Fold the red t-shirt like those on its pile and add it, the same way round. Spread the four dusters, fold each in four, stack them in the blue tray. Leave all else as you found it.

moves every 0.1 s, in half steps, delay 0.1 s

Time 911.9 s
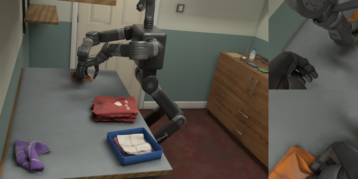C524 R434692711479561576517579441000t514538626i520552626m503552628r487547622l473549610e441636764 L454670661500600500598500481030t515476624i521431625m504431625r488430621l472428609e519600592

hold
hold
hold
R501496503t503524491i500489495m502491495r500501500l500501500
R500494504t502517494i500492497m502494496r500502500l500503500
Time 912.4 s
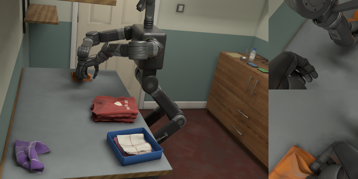C524 R434692711479561576517579441000t514538626i520552626m503552628r487547622l473549610e441636764 L454670661500600500598500481030t515476624i521431625m504431625r488430621l472428609e519600592

R500492507t501502498i500503499m501504498r500507499l501507500
R500492507t500503498i500500499m500500497r500505500l500504499
Rt500497498i500505499m500505497r500508500l500505499
R502494501t500499499i500502499m500502498r500504500l499504500
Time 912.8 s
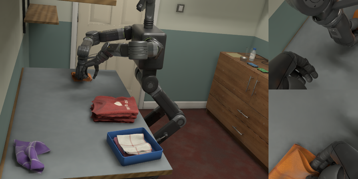C524 R434691712479561576517579441001t515539625i521555626m504555626r487553621l473554609e441636765 L454670661500600500598500481030t515476624i521431625m504431625r488430621l472428609e519600592

R502494497t501493499i500508499m500508499r500508500l499509501
R503494495t500491500i500508500m500508500r500509500l499510501
R505496491t500493501i500507501m500506501l500508500
R505498491t500496501i500503501
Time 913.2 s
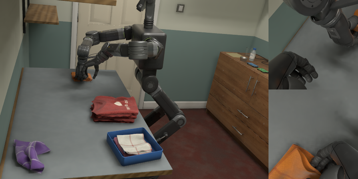C524 R434691711479561576517579441018t515530624i521564625m504564624r487564621l472565610e441636764 L454670661500600500598500481030t515476624i521431625m504431625r488430621l472428609e519600592

R504498493
hold
hold
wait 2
R503498495
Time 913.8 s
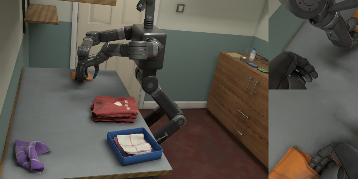C524 R434691710479561576517579441020t515529624i521564625m504564625r487565621l473566609e441636763 L454670661500600500598500481030t515476624i521431625m504431625r488430621l472428609e519599592

R505498487
R508498482
R508498482
R507496483
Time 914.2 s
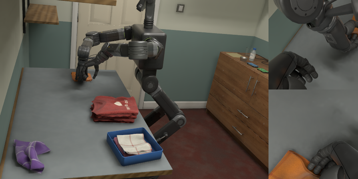C524 R435691706479561576517579441020t515529624i521564625m504564625r487565621l473566609e442636759 L454670661500600500598500481030t515476624i521431625m504431625r488430621l472428609e519600592

R506490485498500499500
R503476490492502498500e494476499
R503462495486504496500e486462515
R502452501481508496500e485464529
